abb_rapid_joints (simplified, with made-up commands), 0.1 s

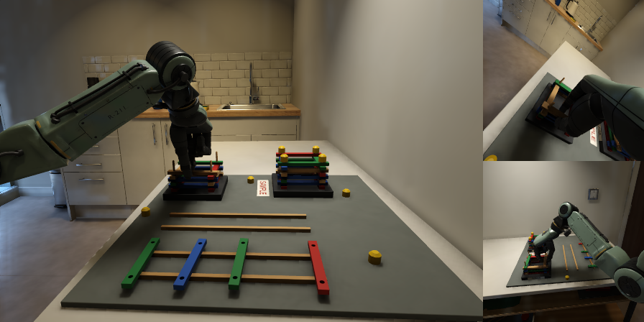R joints -25 15 105 30 -96 -47, 496 320 79, 1 0 -100, 15 99 0, 4, tips 20 39 148, 22 71 150, 8 54 76, -13 51 67. Torso joints 690. Base. Camera 605 -366 284, 2 96 -26, 100 -3 -2
MoveAbsJ [-25.3,15.3,104.6,29.8,-95.7,-47.0], v10, fine, tool0;
g_MoveTo 4.0;
Set_thumb [19.6,39.5,148.5];
Set_index [21.5,71.3,150.2];
Set_middle [8.4,53.8,76.3];
Set_ring [-13.4,51.4,67.4];
Set_torso [689.8];
Set_base [0.0,0.0,0.0];

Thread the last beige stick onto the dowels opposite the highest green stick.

g_MoveTo 10.2;
Set_thumb [19.6,34.5,148.5];
Set_index [20.5,77.3,150.2];
Set_middle [8.4,52.8,79.3];
Set_ring [-13.4,50.3,70.4];
Set_base [-0.2,0.0,0.0];
